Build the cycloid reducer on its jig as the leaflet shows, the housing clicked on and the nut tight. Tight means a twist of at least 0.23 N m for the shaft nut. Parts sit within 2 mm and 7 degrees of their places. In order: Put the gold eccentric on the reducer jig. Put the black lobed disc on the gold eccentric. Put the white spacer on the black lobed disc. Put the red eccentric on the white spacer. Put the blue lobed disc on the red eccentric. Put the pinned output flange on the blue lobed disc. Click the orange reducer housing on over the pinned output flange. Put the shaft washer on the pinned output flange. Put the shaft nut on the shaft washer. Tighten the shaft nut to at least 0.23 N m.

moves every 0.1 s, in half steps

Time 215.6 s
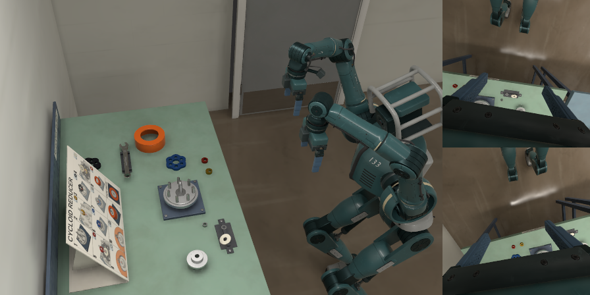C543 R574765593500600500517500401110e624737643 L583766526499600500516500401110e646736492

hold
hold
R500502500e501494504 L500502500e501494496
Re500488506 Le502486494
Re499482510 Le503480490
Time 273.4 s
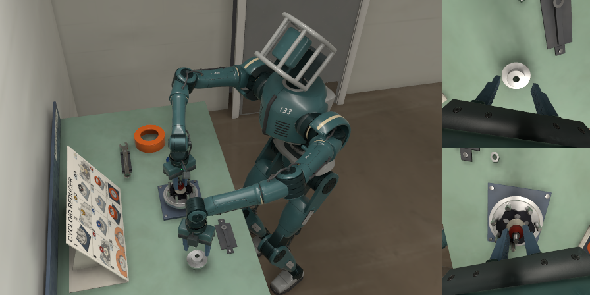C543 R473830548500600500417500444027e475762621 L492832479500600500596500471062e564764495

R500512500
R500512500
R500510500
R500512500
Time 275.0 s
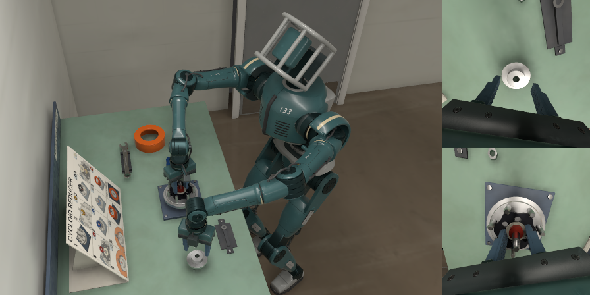C543 R473835548499600500417500444037e474764621 L492832479500600500596500471062e564764495

hold
R500496500
R500482500
R500462500
R499440502
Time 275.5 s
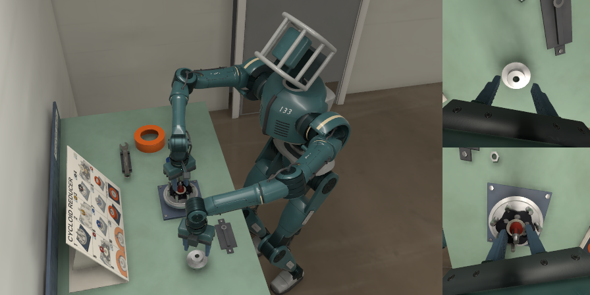C543 R473829548500600500417500444037e475762621 L492832479500600500596500471062e564764495

R498434513500500500540
R493454543500500500540
R489484574501502498540
R484510593501504498540
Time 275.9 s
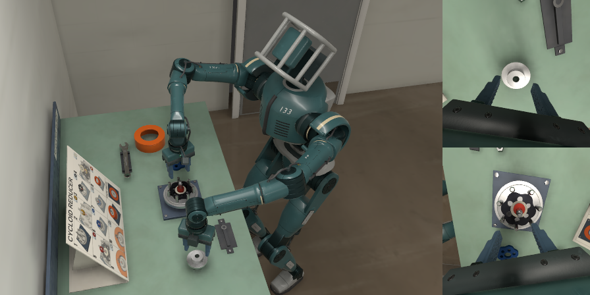C543 R471822559500600500417500444065e472757631 L492832479500600500596500471062e564764495

R484522600500502500540
R484530600500502500540
R485534598e489504591
R485538598501502498500e495510590
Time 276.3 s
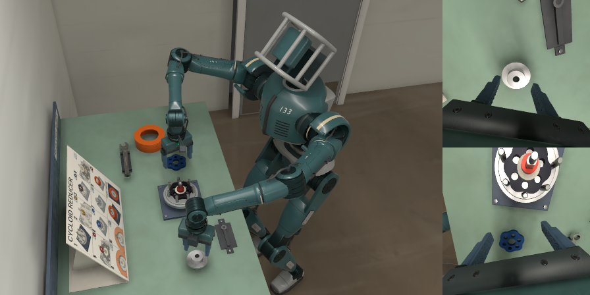C543 R468828580500600500416499446101e468758651 L492832479500600500596500471062e564764495

R485540594
R486542585502504501500
R489542570
R493538546
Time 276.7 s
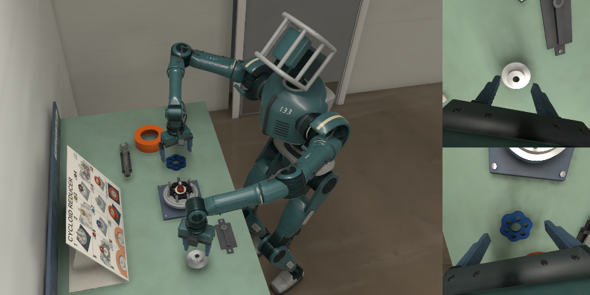C543 R466837596499600500415499447110e469762668 L492832479500600500596500471062e564764495

R495528525501500498500
R498514511
hold
hold
R500512500
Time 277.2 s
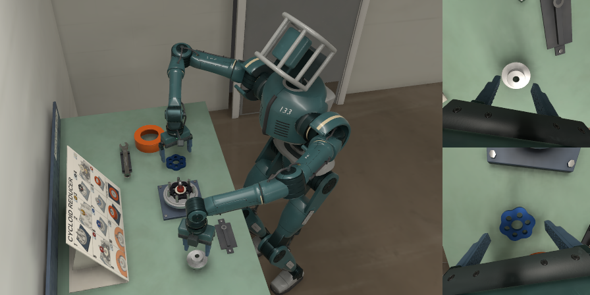C543 R466839598500600500415500447110e469764670 L492832479500600500596500471062e564764495

R500524500
R500532500
R500534500
R500532500
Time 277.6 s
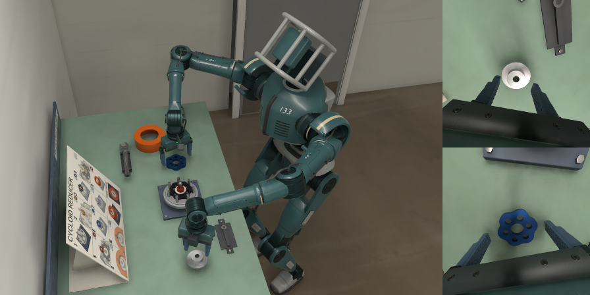C543 R466845598500600500415500447110e468767669 L492832479500600500596500471062e564764495

R500528500
R500520500
R500514500
hold
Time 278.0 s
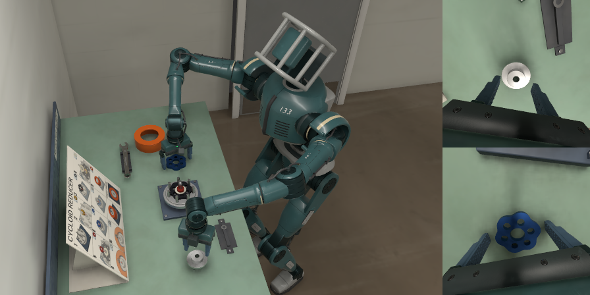C543 R466850598500600500415500447110e468769668 L492832479500600500596500471062e564764495

R500502500
R500502500500500500460
R500502500500500500460
R500500500500500500460
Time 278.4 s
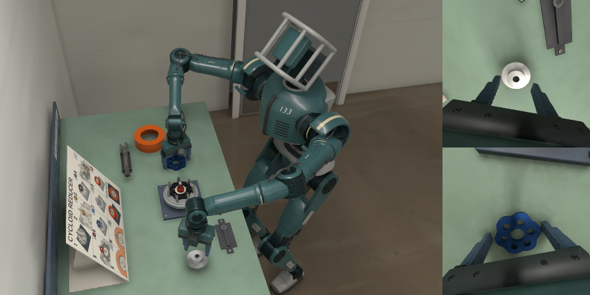C543 R466851598500600500415500447094e468769668 L492832479500600500596500471062e564764495

R500498500500500500460
R501498498500500500490
R501498498500500500490
R500496500500500500490e501492496
R500482500
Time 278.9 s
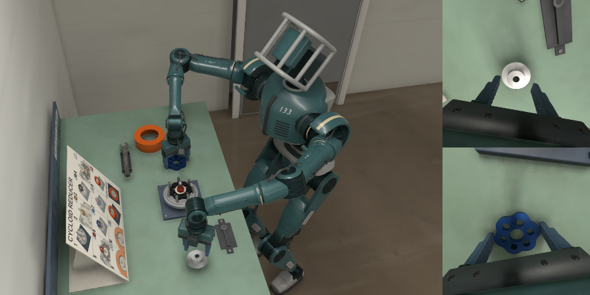C543 R466851598500600500415500447089e468769668 L491832479500600500596500471062e564764495

R501462496
R504442483500498500500
R507428468
R510426449500496500500
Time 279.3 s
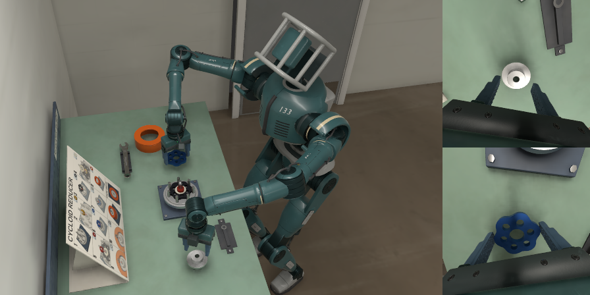C543 R466840595500600500415500447089e468764667 L491832479500600500596500471062e564764495

R511432433500496500500
R515438421500494500500
R516442415500494500500e505468417
R517446410500494500500
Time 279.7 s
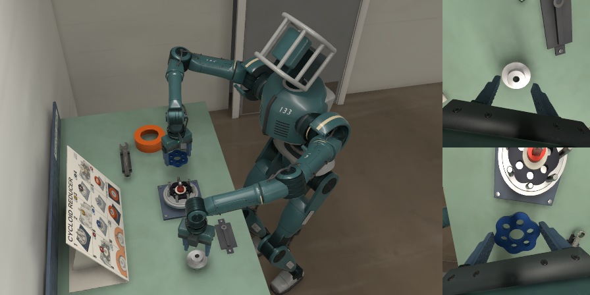C543 R469827579500600501418501443089e468758653 L491832479500600500596500471062e564764495

R516448407499494502500
R518454406499492502500
R516458405497492501500
R517476410498494499500
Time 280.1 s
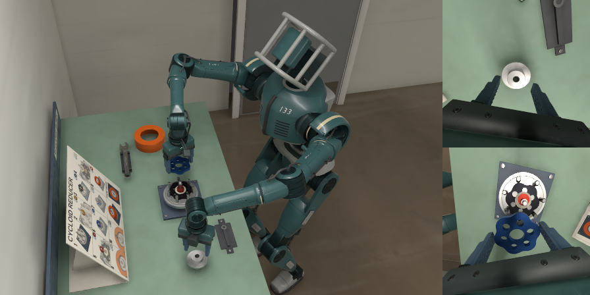C543 R472817559500600500421500439089e472755634 L492832479500600500596500471062e564764495

R515494421500496500500
R510512446
R503522473499498502500
R500520493
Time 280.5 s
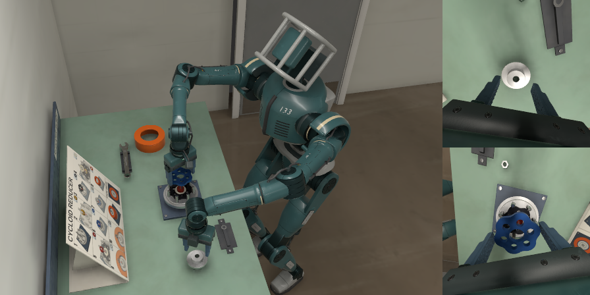C543 R474818547500600500422500437089e476757622 L492832479500600500596500471062e564764495

hold
hold
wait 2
R498500499
R498504499
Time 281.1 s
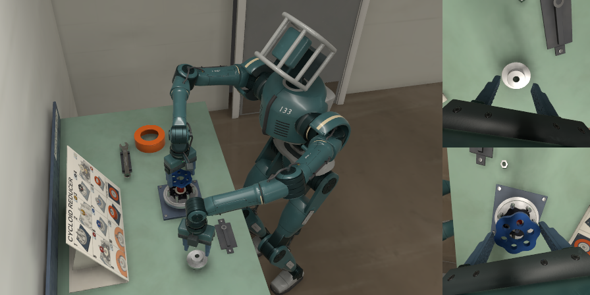C543 R474820547500600500422500437089e476758621 L491832479500600500596500471062e564764495

R498508499
R500510500
R500510500
R500510500
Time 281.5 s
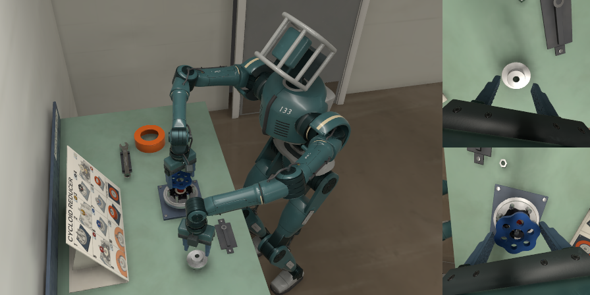C543 R474822547500600500422500437089e476759621 L492832479500600500596500471062e564764495

R499510502
R499510502
R502510501
R502510501
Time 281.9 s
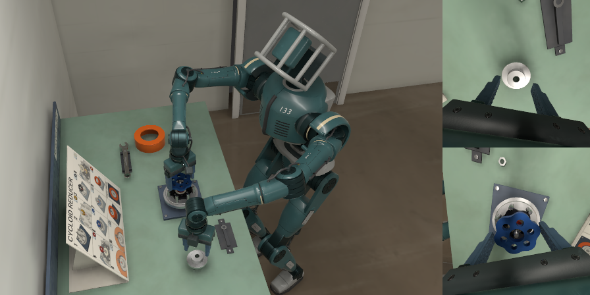C543 R474825547500600500422500437089e475760621 L491832479500600500596500471062e564764495

R500510500
R500510500
R500510500
R500510500
